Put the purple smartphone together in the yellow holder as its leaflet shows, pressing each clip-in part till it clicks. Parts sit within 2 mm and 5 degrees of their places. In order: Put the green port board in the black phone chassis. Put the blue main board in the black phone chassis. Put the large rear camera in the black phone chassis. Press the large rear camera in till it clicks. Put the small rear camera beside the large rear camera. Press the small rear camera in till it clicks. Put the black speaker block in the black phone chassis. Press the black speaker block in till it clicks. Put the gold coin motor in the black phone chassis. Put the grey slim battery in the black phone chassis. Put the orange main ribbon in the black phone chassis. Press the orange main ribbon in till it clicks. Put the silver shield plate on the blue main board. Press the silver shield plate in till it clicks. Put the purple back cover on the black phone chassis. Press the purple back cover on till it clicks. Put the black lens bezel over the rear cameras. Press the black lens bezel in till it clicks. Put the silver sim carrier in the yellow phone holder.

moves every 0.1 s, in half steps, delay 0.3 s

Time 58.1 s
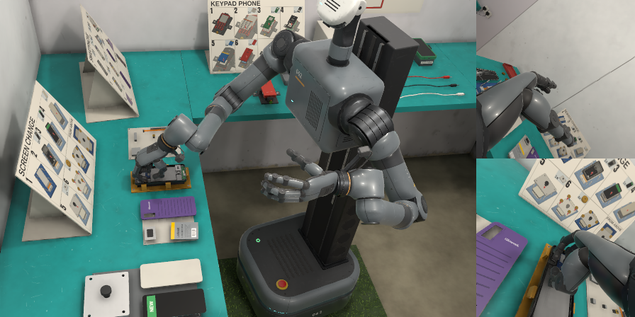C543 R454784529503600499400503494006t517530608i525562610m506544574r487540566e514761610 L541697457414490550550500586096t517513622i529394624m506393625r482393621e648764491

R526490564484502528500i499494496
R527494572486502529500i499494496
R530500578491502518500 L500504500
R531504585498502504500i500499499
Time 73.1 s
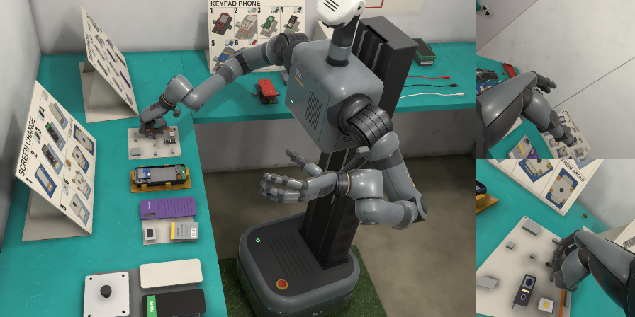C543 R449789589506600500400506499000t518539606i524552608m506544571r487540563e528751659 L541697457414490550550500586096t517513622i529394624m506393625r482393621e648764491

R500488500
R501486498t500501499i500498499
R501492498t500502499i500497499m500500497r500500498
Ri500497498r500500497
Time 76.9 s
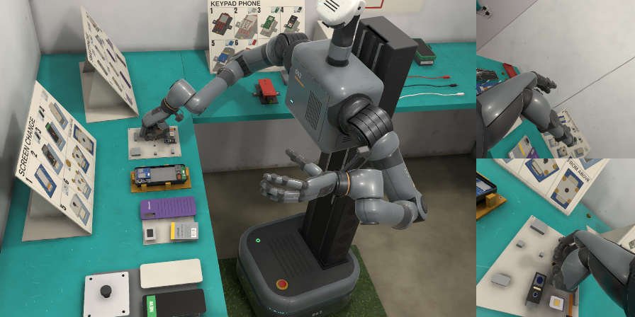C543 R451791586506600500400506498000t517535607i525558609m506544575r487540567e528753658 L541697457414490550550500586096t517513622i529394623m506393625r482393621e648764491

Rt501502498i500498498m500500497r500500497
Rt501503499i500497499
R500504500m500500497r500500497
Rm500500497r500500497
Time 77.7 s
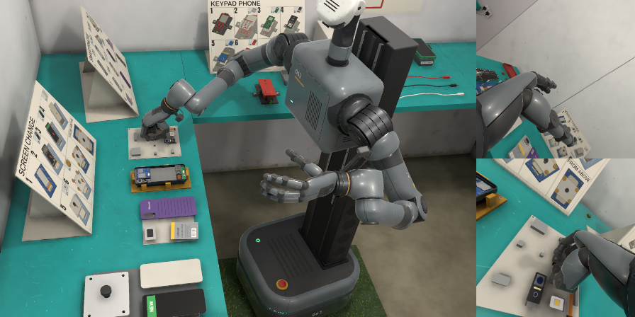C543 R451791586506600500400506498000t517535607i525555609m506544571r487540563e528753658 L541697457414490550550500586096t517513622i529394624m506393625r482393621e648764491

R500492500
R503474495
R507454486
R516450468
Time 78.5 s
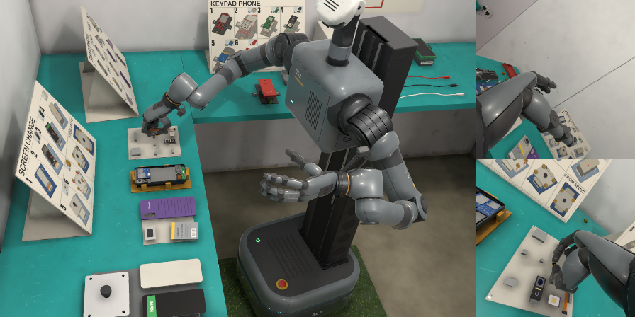C543 R453782580506600500400506498000t517535608i525555609m506544567r487541560e525752656 L541697458414490550550500586096t517513622i529394624m506393625r482393621e648764491

R550502406e471520429
R548506410
R544512417
R536514429
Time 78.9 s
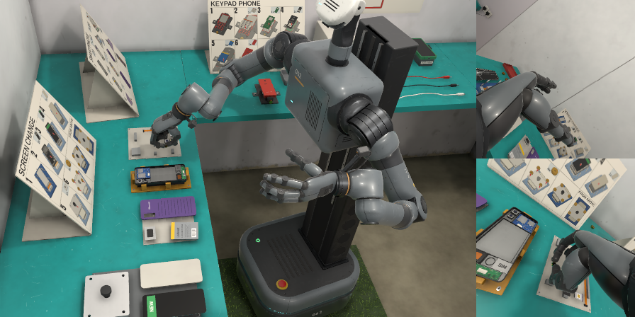C543 R464779561506600500400506498000t517535608i525555609m506544567r487541560e519756644 L541697457414490550550500586096t517513622i529394624m506393625r482393621e648764491

R529514443
R522514462
R513516479
R505512491
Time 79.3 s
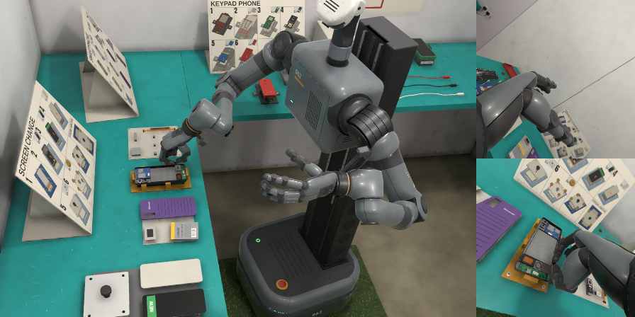C543 R472781544506600500400506498000t517535608i525555609m506544567r487541560e515760630 L541697457414490550550500586096t517513622i529394624m506393625r482393621e648764490

hold
hold
R500502500
hold
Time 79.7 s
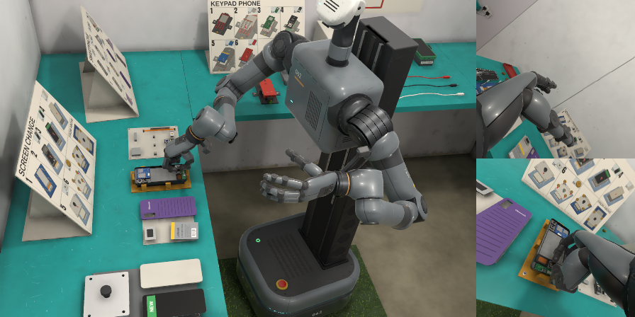C543 R475783539506600500400506498000t517535608i525555609m506544567r487541560e515761625 L541697457414490550550500586096t517513622i529394624m506393625r482393621e648764491

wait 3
R500506500
R501510498
R501510498
R500508500
hold
hold
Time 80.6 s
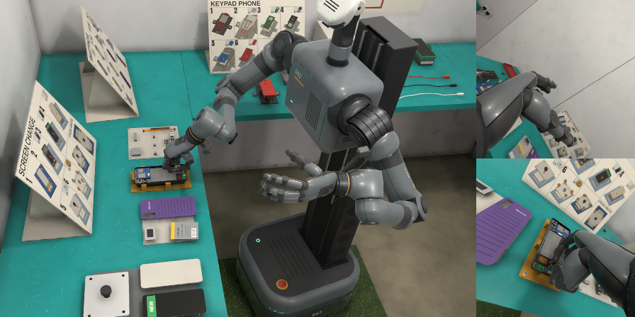C543 R475784539506600500400506498000t517535608i525555609m506544567r487541560e515761625 L541697457414490550550500586096t517513622i529394624m506393625r482393621e648764491

Rt500502499i500498499
Rt500501500i500499500
Rt500499500i500501500
Ri500502500
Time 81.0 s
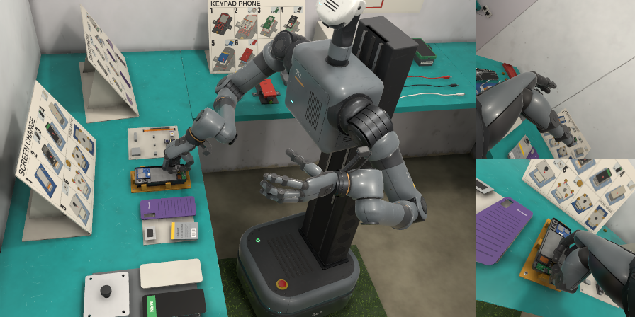C543 R475785539506600500400506498000t517535608i525555609m506544567r487541560e516761625 L541697457414490550550500586096t517513622i529394623m506393625r482393621e648764491

Rt500497500i500503500
Rt500497500i500504501
Ri500504501
Rt500499500i500504501
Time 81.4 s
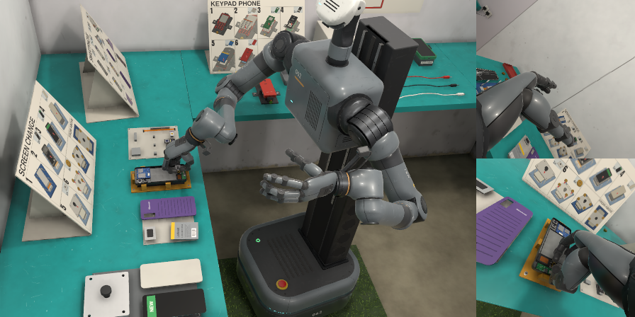C543 R475785539506600500400506498000t517534608i525555608m506544567r487541560e516761625 L541697457414490550550500586096t517513622i529394623m506393625r482393621e648764491

hold
hold
Ri500502501
hold
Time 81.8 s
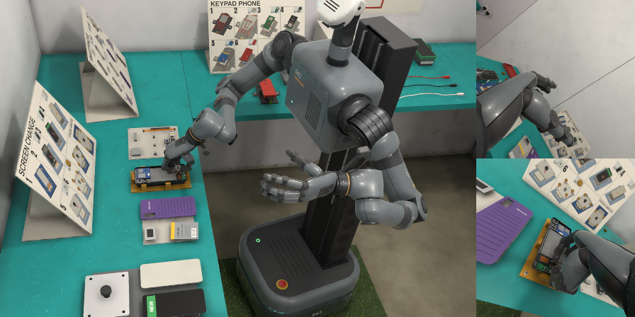C543 R475785539506600500400506498003t517531608i525559608m506544567r487541560e516761625 L541697457414490550550500586096t517513622i529394623m506393625r482393621e648764491

hold
R501492498499498502500t501496500i501509502m500500503r500499502
R501482494498494504500t500490501i501516501m500500505r500499504
R502480483496488507500t500485500i501518500m500500506r500499505e488488501
R505486473494480513500t500485504i501516505r500500504e488486505
R505490467492474516500t500483511i501515513m500500503r500500503
R507494463491470518500t500484515i501512515
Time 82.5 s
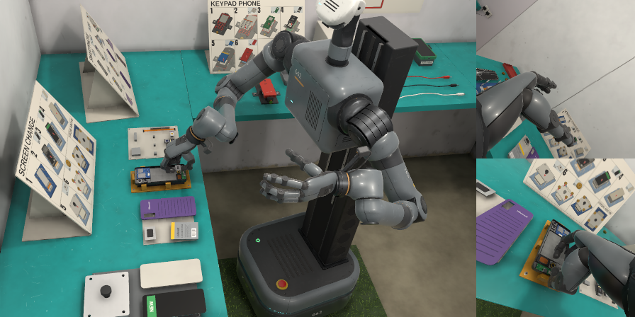C543 R475783539505600499400505496011t517528608i526567610m506544570r487540562e515761625 L541697457414490550550500586096t517513622i529394624m506393625r482393621e648764491

R505496462491470518500
R505496464491470518500t500494505i500503503
R505496464491470518500
R505498464491470518500
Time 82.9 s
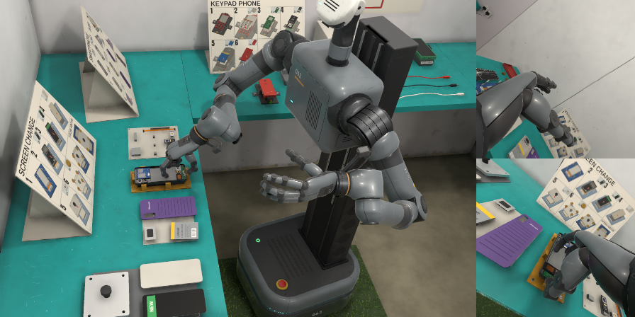C543 R476780532494600494403493478042t517508619i527588622m506544574r487540566e513759627 L541697457414490550550500586096t517513622i529394624m506393625r482393621e648764491

R505498464491470518500
R505498462491470518500
R503498463492470516500
R503498463492468516500e487484509
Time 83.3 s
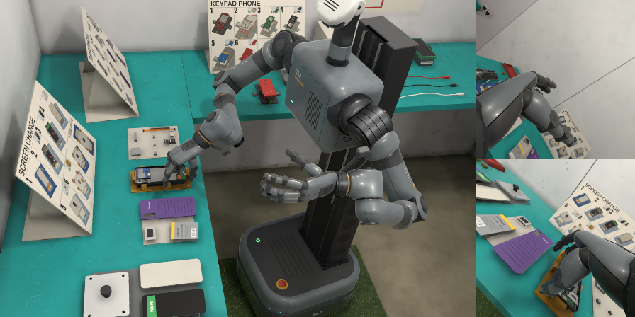C543 R476778523483597486412478458049t517502624i528591625m506544575r487540566e513758629 L541697457414490550550500586096t517513622i529394624m506393625r482393621e648764491

R505498460494466513500
R501500458498466508500
R502504456504466504500
R500504455508466502500
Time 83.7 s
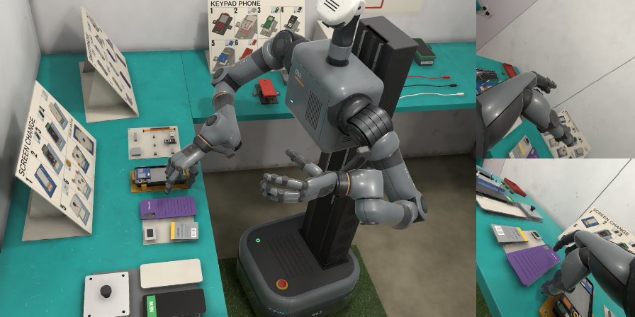C543 R477777514475594475428465440049t517502624i528591625m506544575r487540566e511755631 L541697457414490550550500586096t517513622i529394624m506393625r482393621e648764491

R499504457513468497500
R500506460516468495500
R500506460517468493500
R500506460517470493500
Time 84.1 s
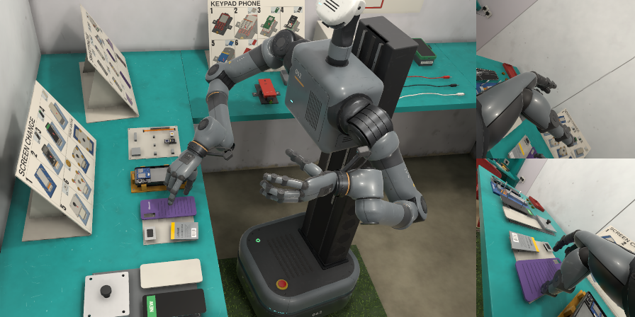C543 R477777505478593471447464423049t517502624i528591625m506544575r487540566e505750627 L541697457414490550550500586096t517513622i529394624m506393625r482393621e648764491

R501506458517470493500
R501506458517470493500e467434445
R501506458516470495500
R498506459516470495500
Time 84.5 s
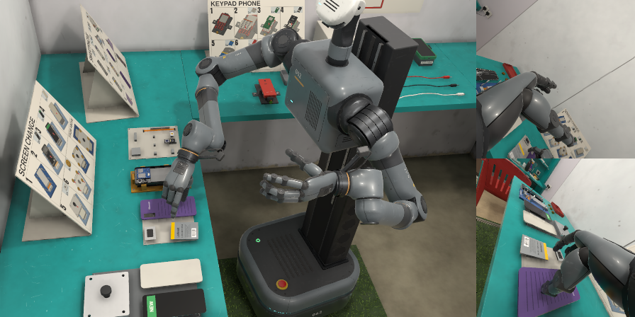C543 R478779496488597479466476409049t517502624i528591625m506544575r487540566e497739618 L541697457414490550550500587096t517513622i529394624m506393625r482393621e648764491

R499506462516472495500
R502504465514474494500
R504506470512480495500
R502506479509484496500
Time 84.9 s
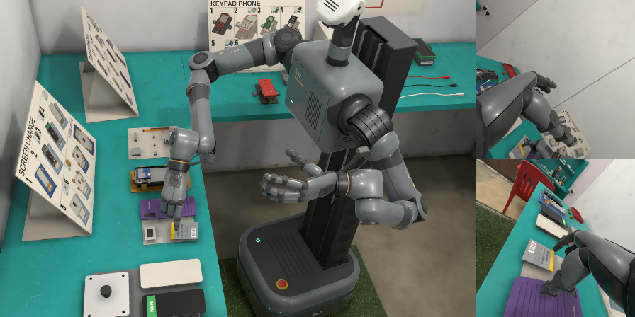C543 R478780487496599490488490401049t517502624i528591625m506544575r487540566e491727605 L541697457414490550550500587096t517513622i529394624m506393625r482393621e648764491

R500508487505490498500
R501510494503494499500
R501508498
hold
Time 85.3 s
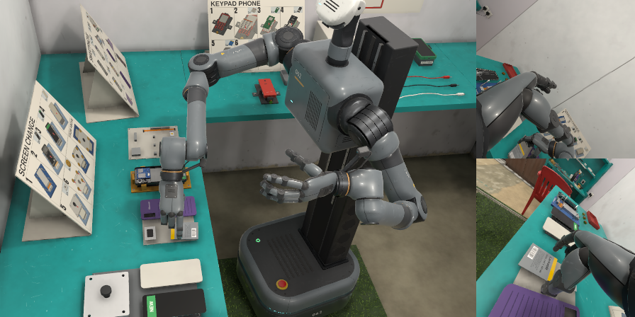C543 R479781481501600499504499400049t517502624i528591625m506544575r487540566e492722593 L541697457414490550550500587096t517513622i529394624m506393625r482393621e648764491

hold
R500502500
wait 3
Rt500499500m500500501
Rt500496500i500504501m500501512
